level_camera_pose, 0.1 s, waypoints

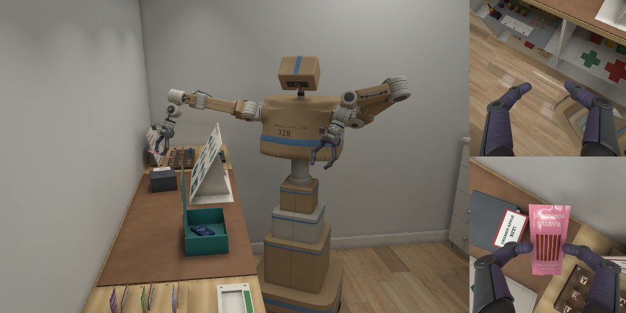R -400 561 1834, -36 91 -23, -54 0 84, 44, tips 0 -31 130, 0 30 131. L 346 526 1517, -46 82 -35, -60 0 80, 55, tips 0 36 146, 0 -35 147. Base. Camera 693, -1 30 95, 100 3 0
R400640708464591477446500584044t500500500i500500500 L586631629454582465440500580055t500500500i500500500 B500500500

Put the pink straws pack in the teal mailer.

R407635695464589471437500578030t500504499i500493498 L586631629454582466441500581055 B499499501
